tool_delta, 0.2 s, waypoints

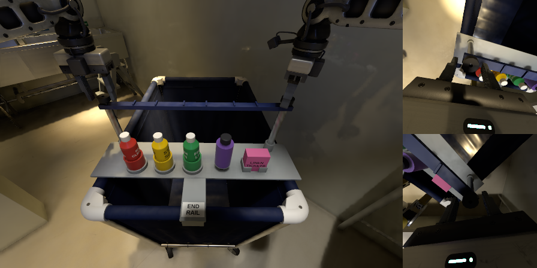R 250 235 414, 0 100 0, 54 0 84, 54. L -290 229 422, -1 100 0, 100 1 2, 54. Base. Head 0 42. Camera 487, 0 67 74, 100 0 0

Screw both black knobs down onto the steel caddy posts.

R500500500500500497500 L500500500500500498500 B500500500
